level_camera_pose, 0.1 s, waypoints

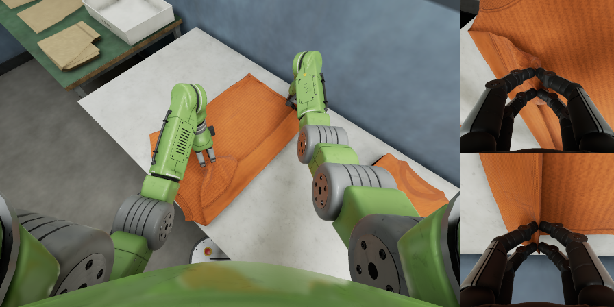R 293 719 598, 19 97 17, -74 3 67, 0, tips 18 -5 148, 18 10 148, -18 7 148, -18 -8 148. L -85 671 319, 9 97 -21, -36 22 91, 0, tips 19 4 147, 18 -11 148, -18 -7 148, -18 7 148. Base. Head 0 63. Camera 775, 0 89 45, 100 0 0
R573680399519597517426503567000t500500500i500500500m500500500r500500500 L479668330509597479464522591000t500500500i500500500m500500500r500500500 B500500500 E500500

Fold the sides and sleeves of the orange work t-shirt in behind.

R573680400519596518425503567000t500520489i500471485m500474485r500526485 L478670331509596474469527591000t500481489i500529485m500529484r500471484
